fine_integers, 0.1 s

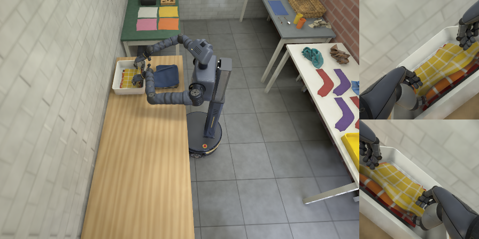R 673 -275 74, 16 12 -98, 93 30 19, 25, tips 15 27 124, 21 67 125, 4 67 125, -13 67 122, -28 69 109. L 635 -80 74, 19 -5 -98, -98 -7 -19, 25, tips 15 -27 124, 21 -67 125, 4 -67 125, -12 -67 121, -28 -69 109. Base. Camera 51 1102 1423, 8 -52 -85, -99 -15 -1
67260,-27453,7361,17947,24891,2910,2530,1535,2667,12442,2108,6704,12543,399,6692,12538,-1294,6742,12165,-2759,6927,10914,63494,-8039,7364,-22128,20796,-2723,2481,1503,-2686,12442,2086,-6659,12524,411,-6675,12530,-1227,-6712,12125,-2769,-6925,10925,0,0,0

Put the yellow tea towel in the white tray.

67137,-27444,7536,17948,24895,2901,3383,1535,2067,12442,2108,7204,12543,399,7292,12538,-1294,7342,12165,-2759,7527,10914,63373,-8029,7544,-22117,20796,-2719,3348,1503,-2086,12442,2086,-7259,12524,411,-7275,12530,-1227,-7313,12125,-2769,-7525,10925,1,0,-5
